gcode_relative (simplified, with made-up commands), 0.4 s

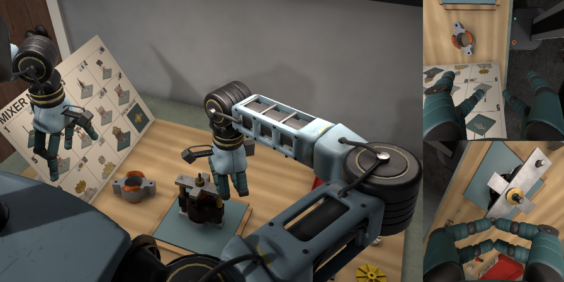R 463 -140 144, 0 0 -100, 84 55 0, 4, tips 19 -10 108, 19 10 108, -19 8 108, -19 -7 108. L 392 194 211, 0 -1 -100, -100 6 0, 112, tips 19 64 132, 19 -71 129, -19 -24 131, -19 24 131. Base. Camera -116 -324 780, 72 27 -64, 34 -94 -1

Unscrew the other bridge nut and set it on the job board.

T1 G91 G1 X-15.6 Y0.2 Z0.2 A-0.1 B0.0 C-48.7 S8.6
T1 M100 (middle) 0.0 1.3 0.3
T1 M100 (ring) 0.0 -2.8 1.0
T2 G91 G1 X0.3 Y0.1 Z-0.1
